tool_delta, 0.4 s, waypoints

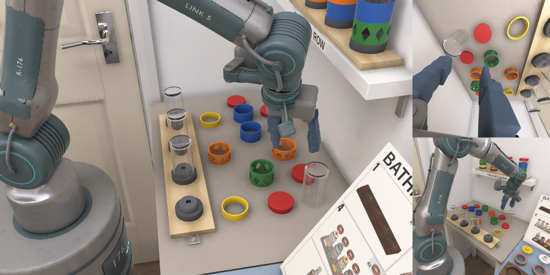R 122 491 649, 8 95 32, -95 -2 30, 58. Camera 639, -3 59 80, 100 5 0

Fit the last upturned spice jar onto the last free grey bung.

R502449519505490511500
